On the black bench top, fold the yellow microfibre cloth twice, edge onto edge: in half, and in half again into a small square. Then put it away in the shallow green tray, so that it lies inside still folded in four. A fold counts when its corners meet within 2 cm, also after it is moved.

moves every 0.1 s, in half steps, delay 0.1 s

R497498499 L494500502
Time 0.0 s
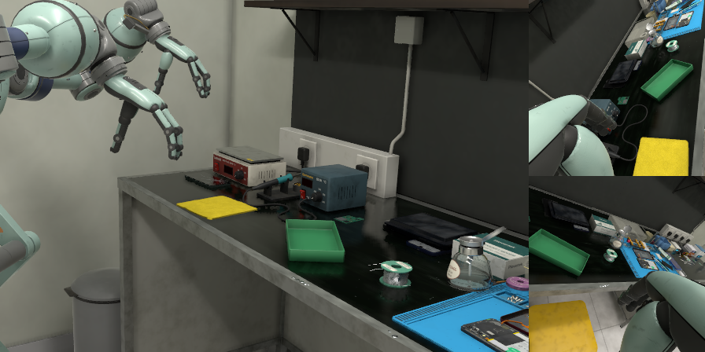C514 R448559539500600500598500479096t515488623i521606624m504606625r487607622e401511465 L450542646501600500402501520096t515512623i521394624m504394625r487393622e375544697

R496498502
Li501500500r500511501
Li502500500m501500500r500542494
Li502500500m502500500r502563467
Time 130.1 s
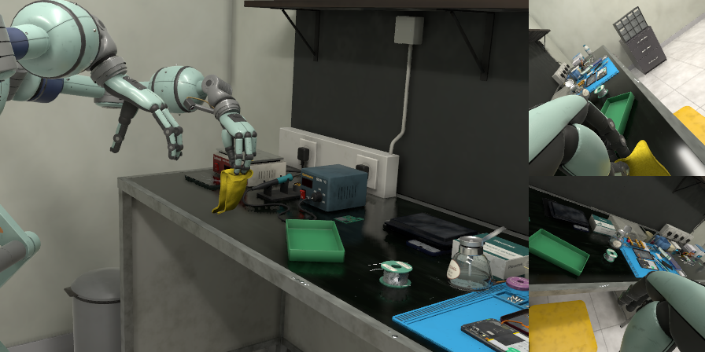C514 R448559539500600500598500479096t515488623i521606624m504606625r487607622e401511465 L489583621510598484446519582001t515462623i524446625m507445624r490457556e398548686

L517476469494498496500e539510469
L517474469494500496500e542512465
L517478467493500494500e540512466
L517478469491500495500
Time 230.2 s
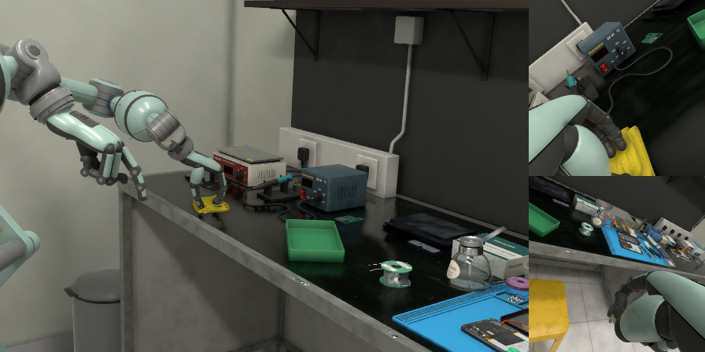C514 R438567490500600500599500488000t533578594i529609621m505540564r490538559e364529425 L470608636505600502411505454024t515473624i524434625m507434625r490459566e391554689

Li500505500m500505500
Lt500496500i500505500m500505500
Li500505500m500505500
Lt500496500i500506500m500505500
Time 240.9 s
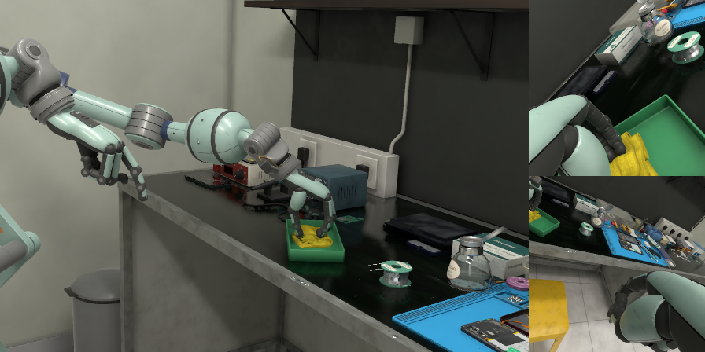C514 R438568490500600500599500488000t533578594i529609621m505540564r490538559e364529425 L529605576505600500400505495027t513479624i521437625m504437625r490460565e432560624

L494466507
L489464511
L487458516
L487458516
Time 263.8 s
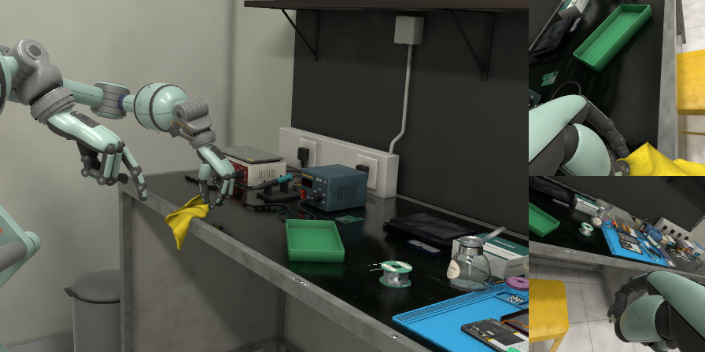C514 R438568490500600500599500488000t533578594i529609621m505540564r490538559e364529425 L474605625480598507408479532000t516460623i524445625m506446623r490457555e397555685

L536500524
L537502521
L537500517
L538500513
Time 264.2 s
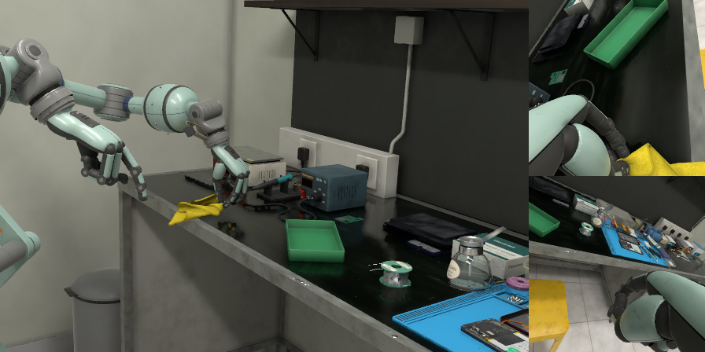C514 R438568490500600500599500488000t533578594i529609621m505540564r490538559e364529425 L482606630480598507408479532000t516460623i524445625m506446623r490457555e400556682

L536498509
L537498506
L536498504
L534500503
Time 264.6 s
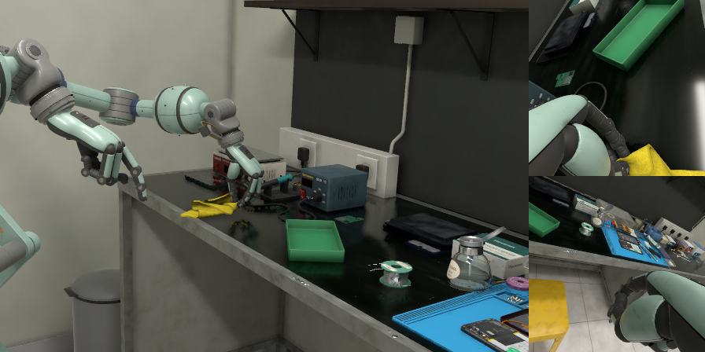C514 R438568490500600500599500488000t533578594i529609621m505540564r490538559e364529425 L491606632480598507408479532000t516460623i524445625m506446623r490457555e405558677

L525498503e532502467
L514498503e527502471
L506496504
hold
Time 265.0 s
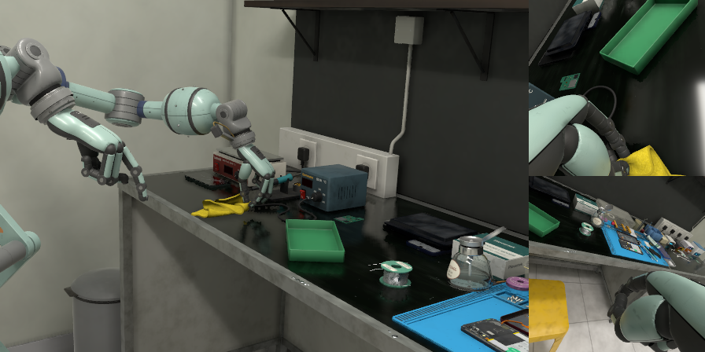C514 R438567490500600500599500488000t533578594i529609621m505540564r490538559e364529425 L496606633480598507408479532000t516460623i524445625m506446623r490457555e408558675

hold
hold
L500498496500504500500
L502498490500510500500
L508500482500516500500
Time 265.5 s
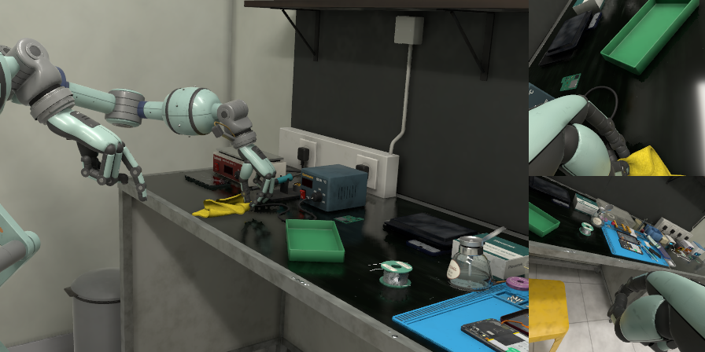C514 R438568490500600500599500488000t533578594i529609621m505540564r490538559e364529425 L496606632480598508408479534000t516460623i524445625m506446623r490457555e408558674

L512500476498524501500
L512498471498528501500
L511498465499532498500
L509500464499532498500
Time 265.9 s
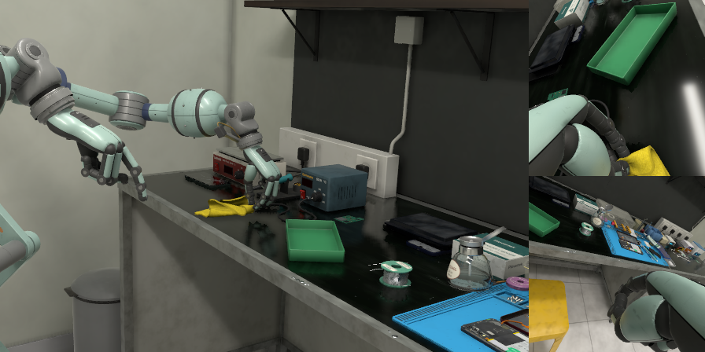C514 R438568490500600500599500488000t533578594i529609621m505540564r490538559e364529425 L499606627481598510416479549000t517460623i524445625m506446623r490457555e413559669

L505498461499530498500
L503498464500526500500
L501498467500524500500
L501498476500518500500
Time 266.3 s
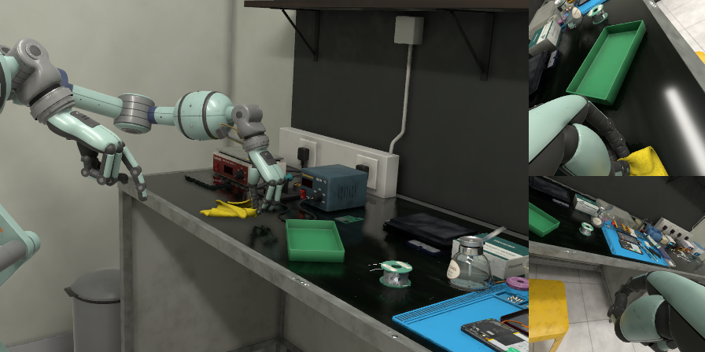C514 R438568490500600500599500488000t533578594i529609621m505540564r490538559e364529425 L501606619484598514428479566000t517460623i524445625m506446623r490457555e417560663

L498498486500512500500
L497498493
hold
hold
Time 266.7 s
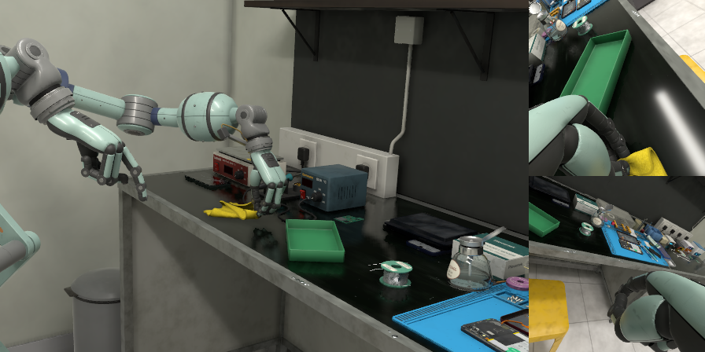C514 R438568490500600500599500488000t533578594i529609621m505540564r490538559e364529425 L502606616485598515433479571000t517460623i524445625m506446623r490457555e418560661

L496498502
Lm500503499
Lt499497498i499501499m500499500r500501503
Lt498507501i500492501m500491502r500501505
Lt498514502i500486501m500485502r500504507
Lt499515502i500487501r500502507
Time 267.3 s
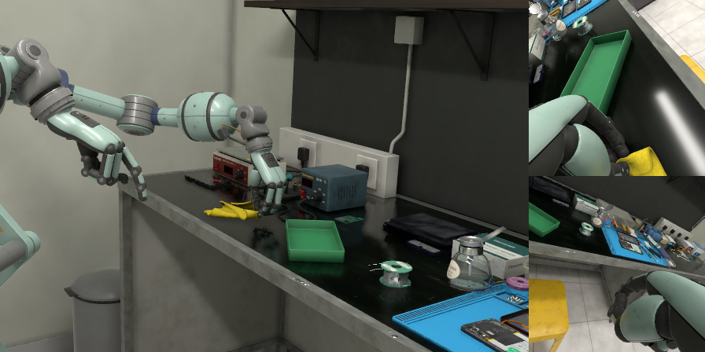C514 R438568490500600500599500488000t533578594i529609621m505540564r490538559e364529425 L502606616485598515433479571013t515466624i524438625m506438625r490459560e418560661

Lr500501506
Lt500504500
hold
hold
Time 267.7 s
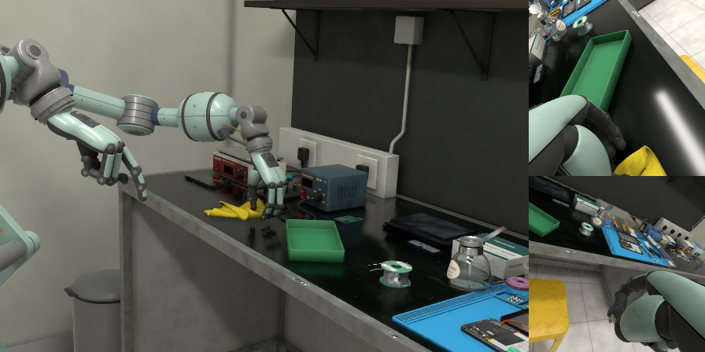C514 R438568490500600500599500488000t533578594i529609621m505540564r490538559e364529425 L502606616485598515433479571030t515475624i523431626m506431625r490460566e418560661

hold
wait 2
L498496501
L497492499
L499486498
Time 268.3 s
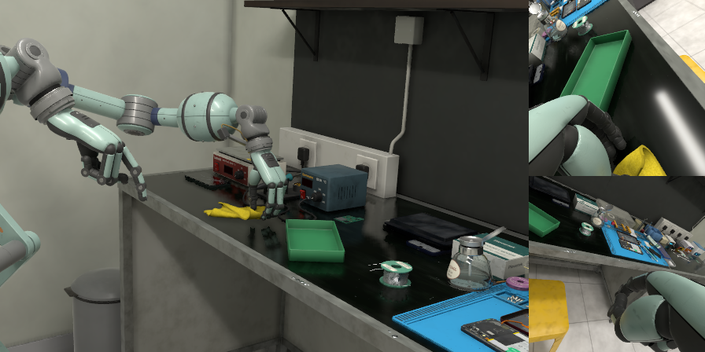C514 R438568490500600500599500488000t533578594i529609621m505540564r490538559e364529425 L502606616485598515433479571030t515476624i523431626m506431625r490460566e418560661

L499476498499498498500
L496466502496492495500
L489458511494484492500
L484454520492476490500
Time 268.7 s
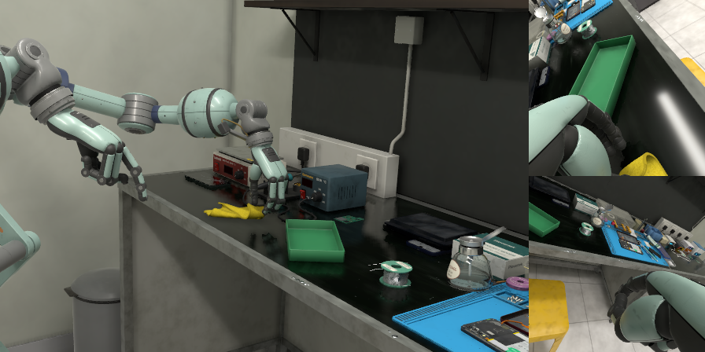C514 R438568490500600500599500488000t533578594i529609621m505540564r490538559e364529425 L502601616487598513430481569030t515476624i523431626m506431625r490460566e417558664

R496498502 L479452524491470489500
L475458528491466489500
L471468529494464490500e471490536
L468478533494464492500
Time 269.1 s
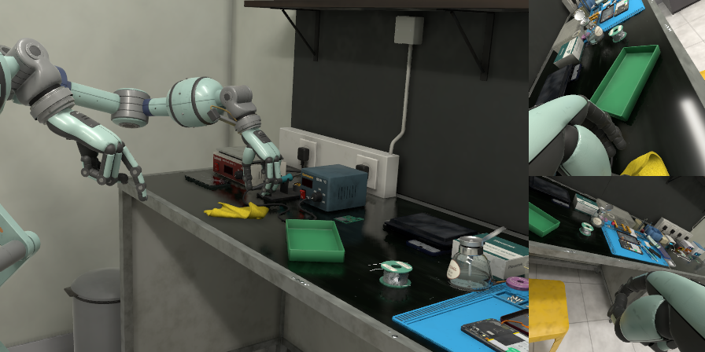C514 R438568490500600500599500488000t533578594i529609621m505540564r490538559e364529425 L498592621493600505415491553030t515476624i523431626m506431625r490460566e409556675

L467486535497464493500
L467492535497464493500
L468496533498464494500
L469496530498466494500
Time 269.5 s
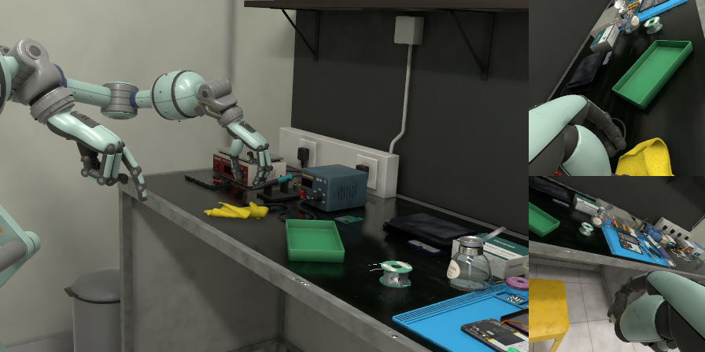C514 R438568490500600500599500488000t533578594i529609621m505540564r490538559e364529425 L492590628498600501404498529030t515476624i523431626m506431625r490460566e400553683

L475496523498474496500
L483496516499484498500
L492498508500492500500
L497498503
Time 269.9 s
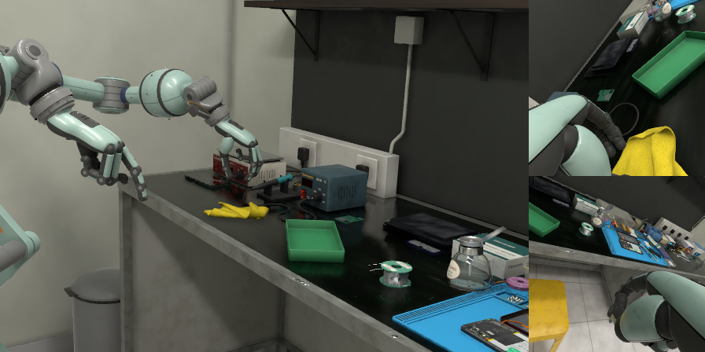C514 R438568490500600500599500488000t533578594i529609621m505540564r490538559e364529425 L488589632500600500401500513030t515476624i523431626m506431625r490460566e396551686

hold
hold
L496500502500506500500
L494502502500512500500
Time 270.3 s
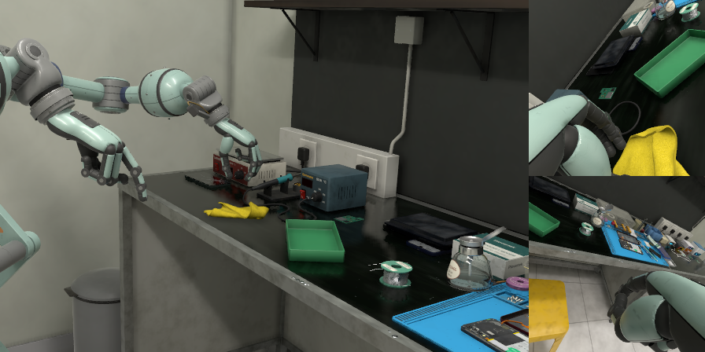C514 R438568490500600500599500488000t533578594i529609621m505540564r490538559e364529425 L488589632500600500401500513030t515476624i523431626m506431625r490460566e396551686

L495506504500520500500
L495508504499528498500
L493510505497534499500
L493510505498538501500
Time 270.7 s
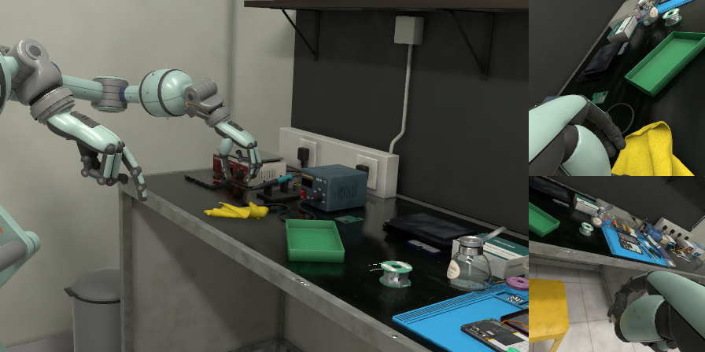C514 R438568490500600500599500488000t533578594i529609621m505540564r490538559e364529425 L488591632500600500404500529030t515476624i523431626m506431625r490460566e394550688

L493510505500538500500
L493512505500538500500
L493512505500538500500
L493510505499538498500
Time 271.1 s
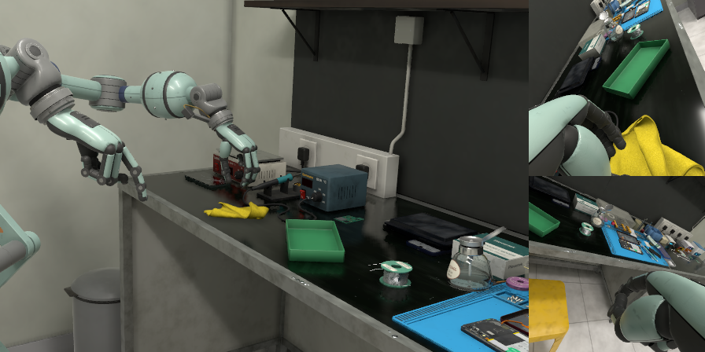C514 R438568490500600500599500488000t533578594i529609621m505540564r490538559e364529425 L487593633500600500416500554030t515476624i523431626m506431625r490460566e394551688

L493510505499538498500
L493512505500538500500
L493512505500538500500
L493510505498538501500
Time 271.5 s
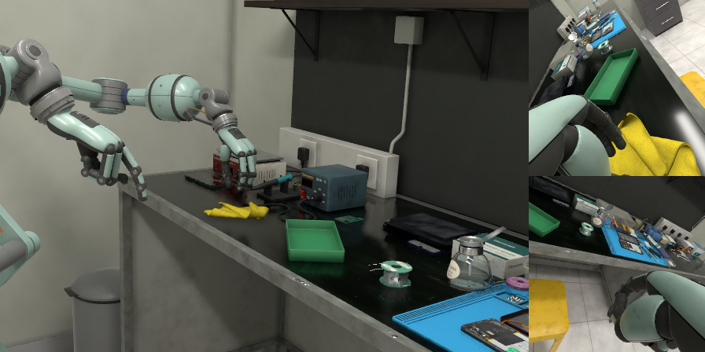C514 R438568490500600500599500488000t533578594i529609621m505540564r490538559e364529425 L486596634500600500434500575030t515476624i523431626m506431625r490460566e395553686

L493510505500536500500
L493512503500534500500
L493514503500528500500
L495518504500522500500
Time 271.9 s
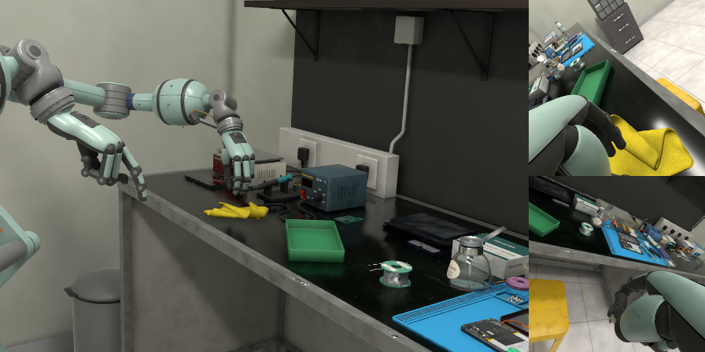C514 R438568490500600500599500488000t533578594i529609621m505540564r490538559e364529425 L485599635500600500455500590030t515476624i523431626m506431625r490460566e398555683

L497522503
L496524502500504500500e519514479
L496526500e518512482
L496524502
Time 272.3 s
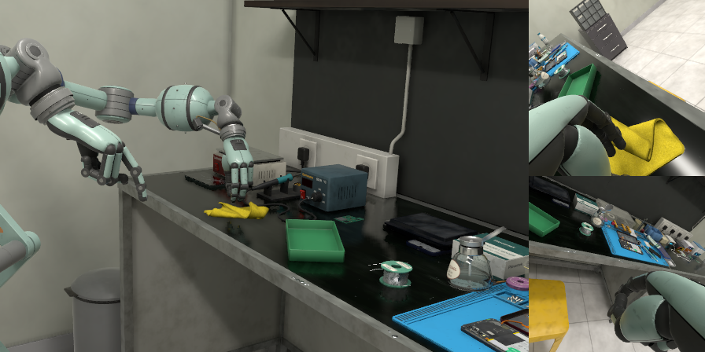C514 R438568490500600500599500488000t533578594i529609621m505540564r490538559e364529425 L485604635500600500463500593030t515476624i523431626m506431625r490460566e399557682

L496524502
L496522502
L496518502
L496510502
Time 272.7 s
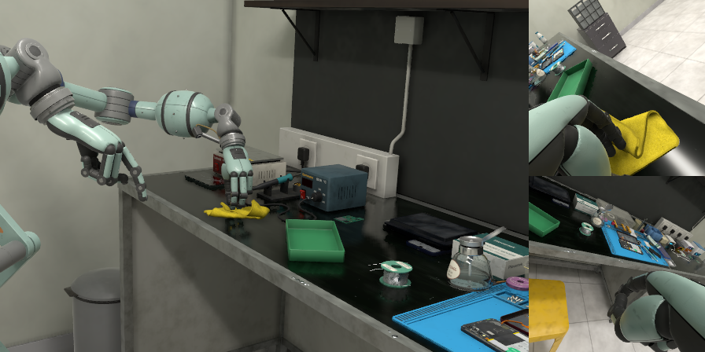C514 R438568490500600500599500488000t533578594i529609621m505540564r490538559e364529425 L485609635500600500463500593030t515476624i523431626m506431625r490460566e399558682

L496508502i501500500
hold
hold
Li500499500
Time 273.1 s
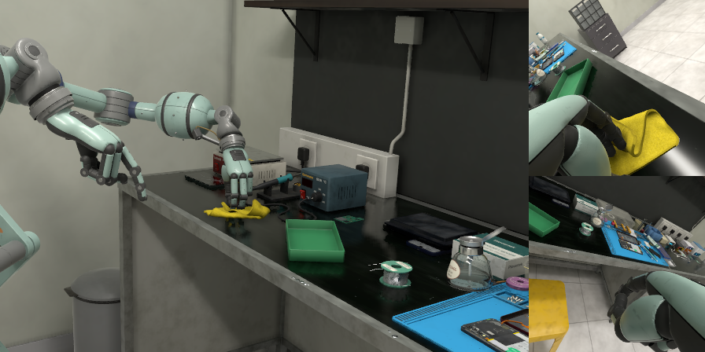C514 R438568490500600500599500488000t533578594i529609621m505540564r490538559e364529425 L485609635500600499463501593030t515476624i524432625m506431625r490460566e399558682

hold
hold
hold
L495500504i500498501
L495494504499500498500
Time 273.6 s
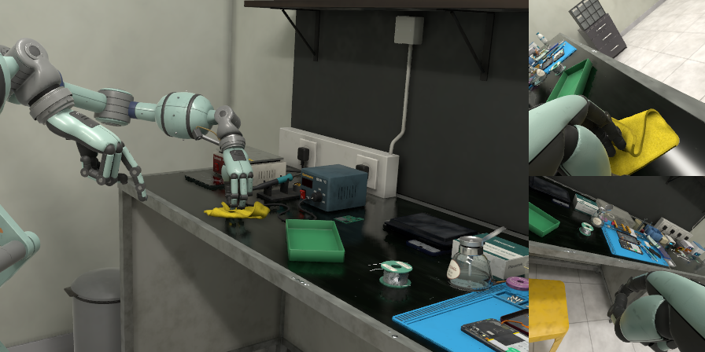C514 R438568490500600500599500488000t533578594i529609621m505540564r490538559e364529425 L485609635500600499463501593030t515476624i524431625m506431625r490460566e399558682

L496486506497500499500
L496480506497500497500
L497484508
L495496509497500499500i500501500
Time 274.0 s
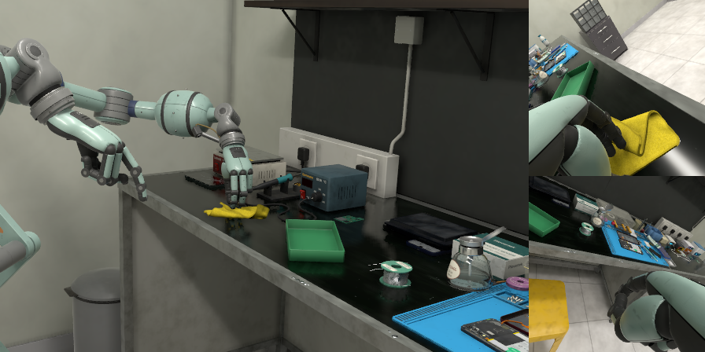C514 R438568490500600500599500488000t533578594i529609621m505540564r490538559e364529425 L485606636501600497463503593031t515476624i524430626m506431625r490460566e398557683

L494510507
L495518504
L498518501
L497512499
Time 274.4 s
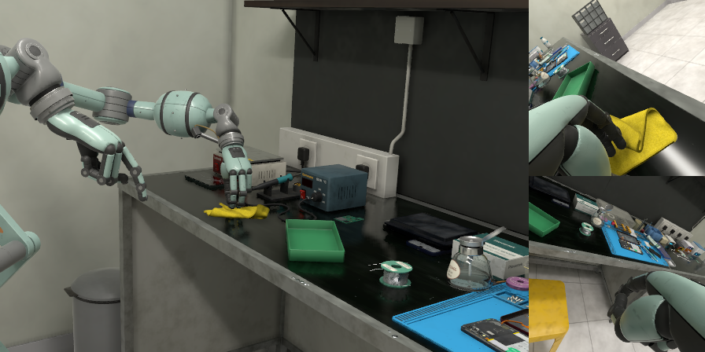C514 R438568490500600500599500488000t533578594i529609621m505540564r490538559e364529425 L485609637501600496463504593030t515476624i524430626m506431625r490460566e398558683

hold
L496506500
Li500499500
hold
L496504502t500498500i500502500m500502500
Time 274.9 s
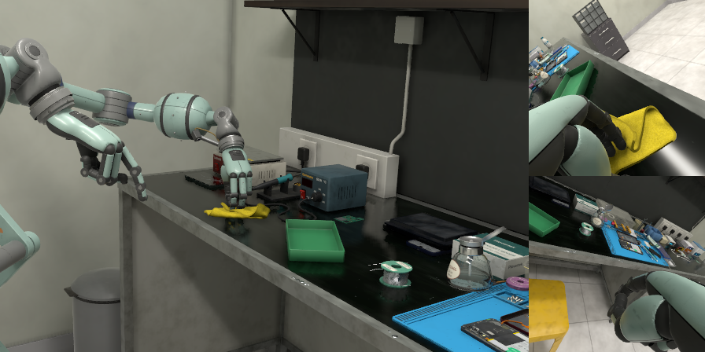C514 R438568490500600500599500488000t533578594i529609621m505540564r490538559e364529425 L485609636502600496463504593030t515476624i524432625m506431625r490460566e398559683

Lt500495500i500505500m500505500
Lm500505500
Lt500495500i500505500m500505500
Lt500496500i500505500m500505500
Lt500496500i500505500m500505500
